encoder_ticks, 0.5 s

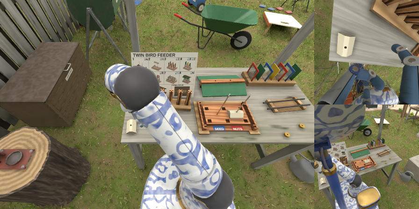R joints -52 42 -15 95 -3 57 141, 429 258 922, -2 -30 -95, -15 -94 30, 99, tips 0 26 97, 63 36 147, -63 36 147. Torso joints 578. Base. Head 0 54. Camera 13 152 1592, 59 0 -81, 0 -100 0
1451,2525,1879,3124,2011,2693,3654,99,0,26,97,63,36,147,-63,36,147,578,0,0,2048,2048,2663

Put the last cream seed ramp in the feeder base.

1383,2669,1919,2955,1994,2739,3645,99,0,26,97,63,36,147,-64,37,147,578,0,0,2048,2049,2663
